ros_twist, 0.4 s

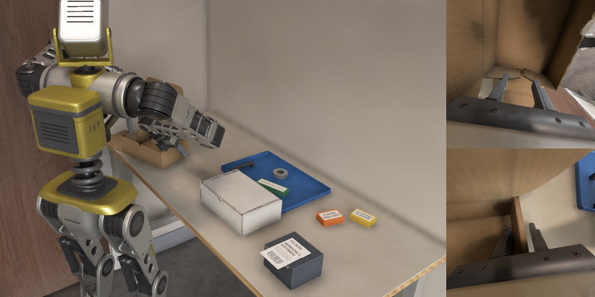R 435 -77 31, 48 -37 -80, -26 -93 27, 36. L 475 152 82, 1 0 -100, -95 31 -1, 48. Base. Camera -962 -825 865, 82 33 -46, 38 -93 1

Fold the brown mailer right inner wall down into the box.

right_twist: {linear: {x: 0.004, y: 0.010, z: 0.018}, angular: {x: 0.05, y: 0.01, z: 0.04}}
right_gripper: {position: 0.033}
left_twist: {linear: {x: 0.006, y: -0.001, z: 0.009}, angular: {x: -0.01, y: -0.02, z: 0.00}}
left_gripper: {position: 0.048}
cmd_vel: {linear: {x: 0.000, y: 0.000}, angular: {z: 0.000}}
